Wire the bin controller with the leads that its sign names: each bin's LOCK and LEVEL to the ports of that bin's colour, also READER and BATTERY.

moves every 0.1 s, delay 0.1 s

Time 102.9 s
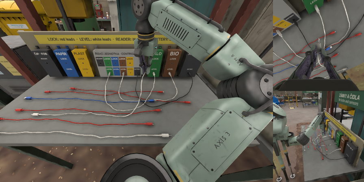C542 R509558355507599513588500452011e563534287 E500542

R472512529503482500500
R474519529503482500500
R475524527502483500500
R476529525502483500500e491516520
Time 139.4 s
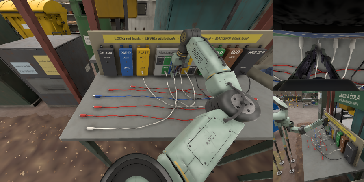C542 R565585389500598521600500502011e570558293 E500542

R500494503
R500495503
R500498504
R499500508
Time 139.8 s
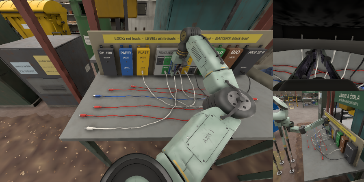C542 R565584391500598520600500502012e569557295 E500542

R499500511
R499500511
R499501511
R499501510
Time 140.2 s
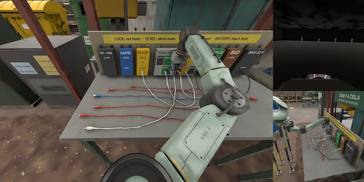C542 R565584393500598519600500501011e567557298 E500542

hold
hold
hold
R500500503
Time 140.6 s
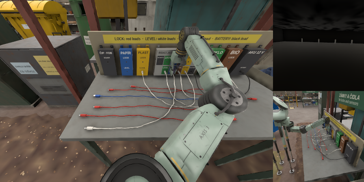C542 R565584394500598519600500501012e566557298 E500542

R500500500502500500510
R500500499502500500509
hold
hold
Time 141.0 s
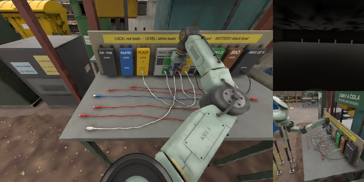C542 R565584393500598520600499502016e567557297 E500542

hold
R500497498e500495498
R500492494500500501500
R500485485
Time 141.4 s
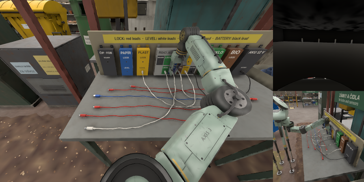C542 R565583393500598521600500501021e568556296 E500542

R497482476500499500500
R488483467499495500500
R477489465499492500500e513495477
R466494465498488500500e511496478
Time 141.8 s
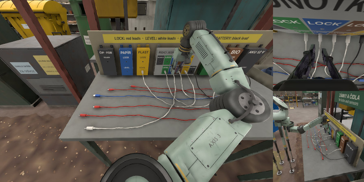C542 R563576383499598521600500504021e572554289 E500542

R459498467498485500500e507490480
R457501470498484501500e505491484
R456501469497484501500e504497489
R455501469498484500500e503501494
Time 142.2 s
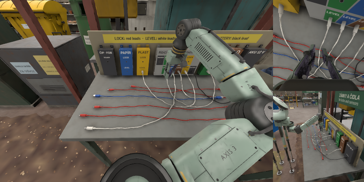C542 R546575369496598519597499525021e575551279 E500542

R455502470498484500500e501502499
R454502469498483500500e500502501
R455502469498484500500e499501503
R454503468498484500500e498500505
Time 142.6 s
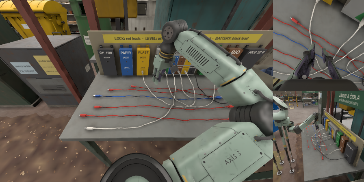C542 R526576356493599515588499547021e576551277 E500542

R454503470498484500500e496499509
R453503473498483500500e492498515
R452502478498483499500e488496521
R449502484498484499500e482492528
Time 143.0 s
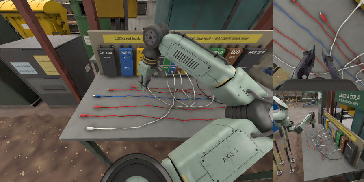C542 R506577343491599511575499567021e574551281 E500542

R447502488498484500500e478492532
R447502491498483500500e474492534
R448501492499484499500e471492534
R450501487499484499500
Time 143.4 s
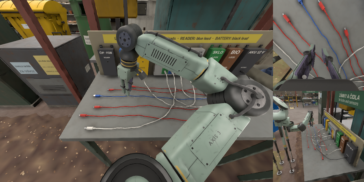C542 R484578338490599507556500583021e565547294 E500542

R453502480499484500500e471500531
R461502472500486500500
R465501463500486500500
R469501458500487499500
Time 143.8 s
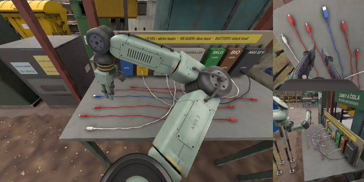C542 R463579329491600503535500594021e553545307 E500542

R470501455499487499500e476489512
R472501457499488499500e475488510
R472501458499488500500e470494515
R476503465499489500500e471499516
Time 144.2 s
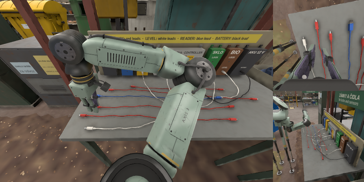C542 R450579311492600502516500599021e542540313 E500542

R482505474499492500500
R490505485500496500500e486502508
R496504494e493508508
hold
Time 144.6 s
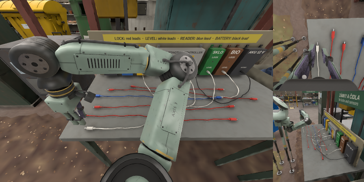C542 R441580299493600501504499600021e531539318 E500542

hold
hold
R505506500499500500500
R510514500
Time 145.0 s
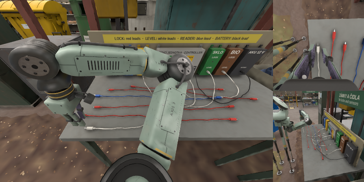C542 R441581298493600501504500600021e531541320 E500542

R515522499
R516526498
R512526499
R506523500e507509499
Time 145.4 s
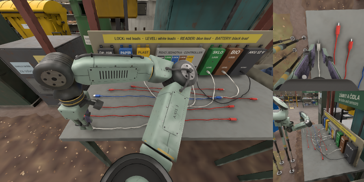C542 R447590298493600500504500600021e537547319 E500542

R502516500
R500508500
R500503500
hold
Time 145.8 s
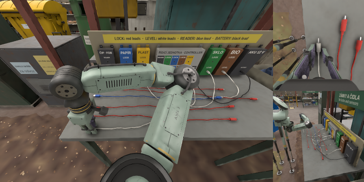C542 R448597298493600500504501600021e539550319 E500542

R500502500500499500479
hold
hold
hold
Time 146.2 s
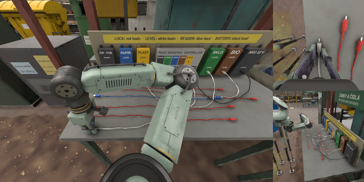C542 R448597298493600499503501600013e539550320 E500542

hold
hold
hold
hold
R500496501
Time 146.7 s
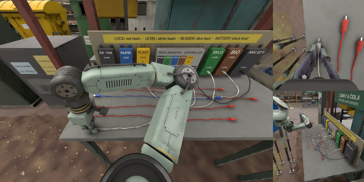C542 R448597298493600499503501600012e539551320 E500542

R502489502501501500500
R504477503500505500500
R505468506500509500500
R503464516500513500500e504481489
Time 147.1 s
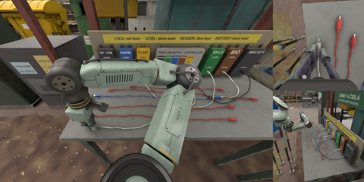C542 R450590299492600500508501600012e540549318 E500542

R500465527500516500500e503480489
R497466535500518501500e500481490
R496467540501518502500
R500467540502518502500
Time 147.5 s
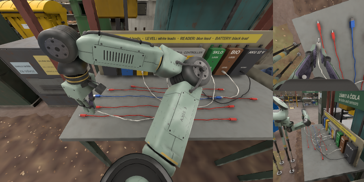C542 R450574311492600501532501595012e541540314 E500542

R504465538502519502500
R510463534502519501500e501481487
R516464531501519501500e503481485
R523467529502519501500e507485484
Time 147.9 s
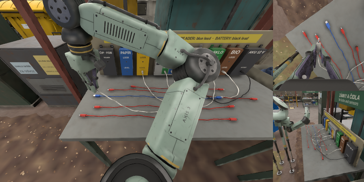C542 R453559327490599506557501582012e541534310 E500542

R528473528502518501500e510490485
R527483533502518501500e509494488
R526492540502519501500e506497492
R523503544502519501500e503500497
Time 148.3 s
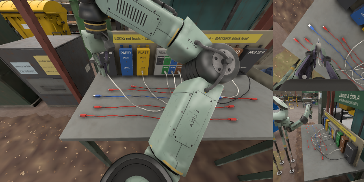C542 R464548341491599510578501563011e544529304 E500542

R520510546502518500500e501504503
R516518545502518500500e500516514
R514526542502518501500e501520515
R512533540503518501500
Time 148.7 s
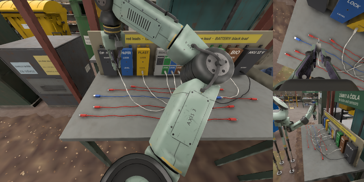C542 R473554360493599514592501538011e545532306 E500542

R511535536503518500500
R511537535502518500500
R510538534502517500500e500513508
R508539529502513500500e500512507
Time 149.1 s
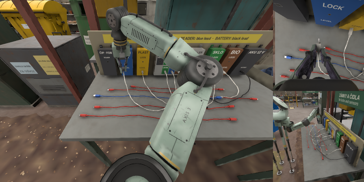C542 R479569377498598518599500511011e545539310 E500542

R504535523502508500500
R501530518501504500500
R500523513
R499513509501500500500
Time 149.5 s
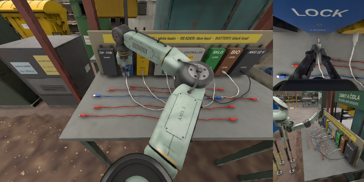C542 R481583386500598519600500500011e545544313 E500542

R499505507
R499501505
hold
hold
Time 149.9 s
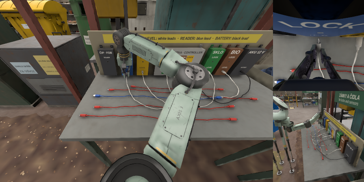C542 R481585389500598520600500500011e544547315 E500542

R500500500
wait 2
R501500500
R501501501
R501501502
R500500503
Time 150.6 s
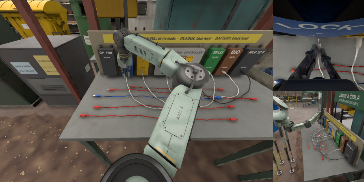C542 R481586389500598520600500500011e544547315 E500542

R500500504
R500499505
R500495504
R500492503
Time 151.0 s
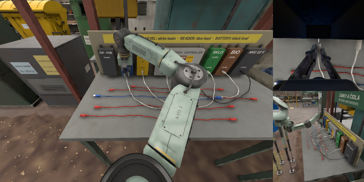C542 R481586391500598520600500500011e543547316 E500542

R500493503
R500496504
R500499508
R501499512e495498502
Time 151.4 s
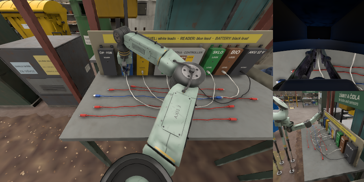C542 R481584392500598519600500501012e542547317 E500542

R501499511e495497502
R500500511
R500500508
hold
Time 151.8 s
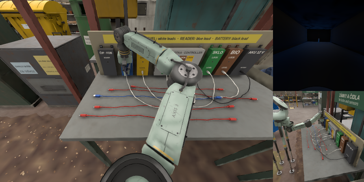C542 R481584394500598518600499501012e539547318 E500542

hold
R501500504
R501500500503500501510
R500500499502500501509
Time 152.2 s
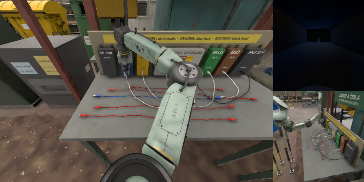C542 R481584394500598519600500501012e540547318 E500542

hold
hold
hold
R501497498
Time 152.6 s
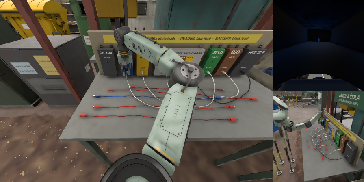C542 R481584394500598520600500501021e541547317 E500542

R501492495
R501486486500501500500
R504481477500502500503
R514483473500504500500e517487482
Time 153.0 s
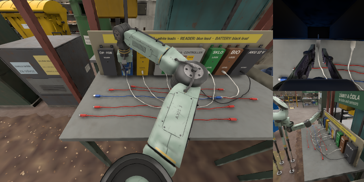C542 R482580389500598520600500500021e542545315 E500542

R525488474499507500500e523489477
R538494479498511500500e526495476
R547499484498515500500e527499475
R550501487498516501500e526501475
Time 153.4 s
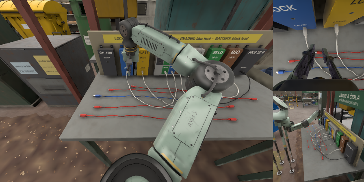C542 R495575379503598520599500486024e552541306 E500542

R550501488498516501500e523500475
R551501487498516500500e521500475
R552501487498516500500e520500474
R551500487498516500500e518500474
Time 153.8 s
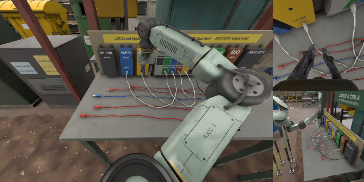C542 R517575373506598516593501463024e563541294 E500542

R551500487498516500500e516501475
R550500488498516500500e514501476
R551500488499516501500e513501476
R550500487499515501500e512502477
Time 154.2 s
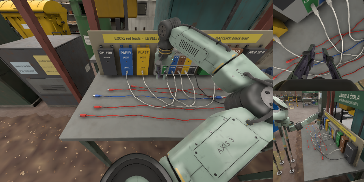C542 R539575367508599512581501441024e570542282 E500542

R551501487498515500500e510502479
R551501487498516500500e508500481
R550502487499516500500e508502482
R550502487499516500500e507503484
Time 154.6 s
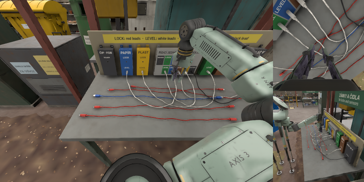C542 R562576360509599508565500424024e574543273 E500542

R550502488499516501500e505503486
R550502488499515501500e504502488
R551502487499516501500e504503490
R549502487500516501500e503502493
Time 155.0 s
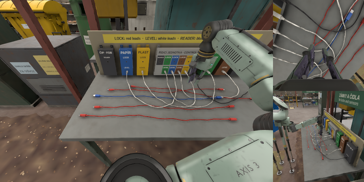C542 R584577355509600504545500410024e577544266 E500542

R550503487500516500500e502501495
R550502488499515500500
R550502488499515500500
R549504488500515501500
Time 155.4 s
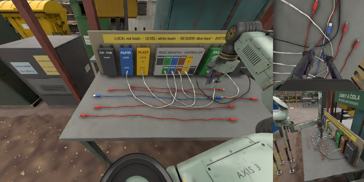C542 R606578348508600501522500402024e578545265 E500542

R547504489500515501500
R538506491500512500500e498502509
R526508494500508499500
R514507497500504499500
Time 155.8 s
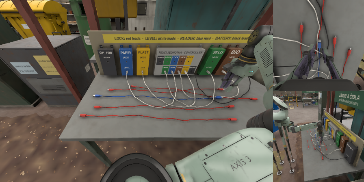C542 R624580343506600500502500400024e578547269 E500542

R505505500
hold
hold
hold
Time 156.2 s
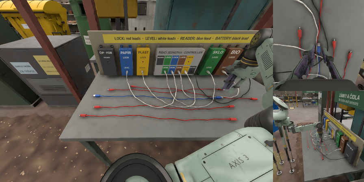C542 R627582343506600500500500400024e578548270 E500542

R500500500500501500500
hold
hold
R498504495500499501497
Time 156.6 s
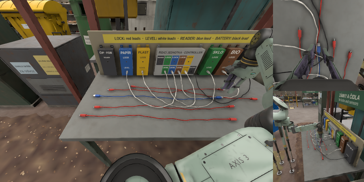C542 R627582343507600500499500400024e578548270 E500542

R497509489500499502495
R497514483500500503500
R496517480500500504500
R496519483500499504500
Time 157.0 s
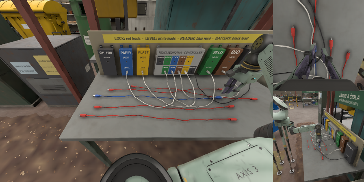C542 R625586338504600500500500400019e580551264 E500542

R497520488500499503500e505508482
R499519495
R500516498
R500511500
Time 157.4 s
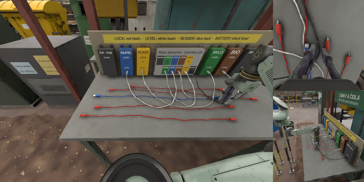C542 R624595333500600500501500400019e583555256 E500542

R500507500
hold
hold
R500501500500500500481
hold
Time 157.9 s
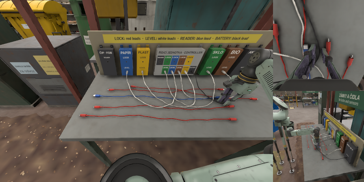C542 R624597333500600500501500400019e583556255 E500542

hold
hold
hold
hold
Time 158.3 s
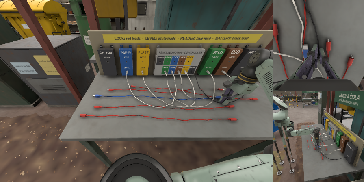C542 R624598333500600500501500400004e583557255 E500542

hold
hold
R500494501
R501488502500500499500
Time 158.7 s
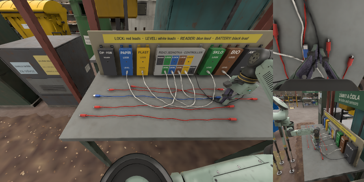C542 R624597333500600500501500400003e583557255 E500542

R503484507500500498500
R507483513500500497500
R513489521500500496500
R518496528500500495500
